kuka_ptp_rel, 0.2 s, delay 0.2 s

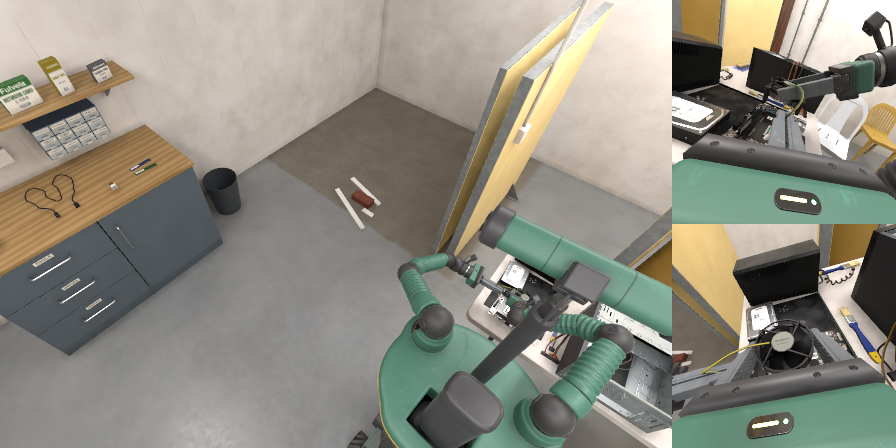R joints 11 74 50 114 30 -70 129, 585 16 134, 81 4 -58, 4 -100 -1, 88. L joints 59 116 74 68 -17 61 75, 562 116 112, 20 -97 -14, -97 -21 13, 2. Torso joints 671. Base. Camera -527 93 1545, 45 44 -77, 71 -71 1

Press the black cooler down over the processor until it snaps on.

R: PTP_REL {A1 -1.14, A2 3.32, A3 -1.73, A4 -1.99, A5 -2.51, A6 -0.65, A7 1.28}
R: GRIP(78.6)
L: PTP_REL {A1 -7.60, A2 0.41, A3 1.15, A4 -12.75, A5 1.25, A6 11.11, A7 -2.12}
L: GRIP(2.7)
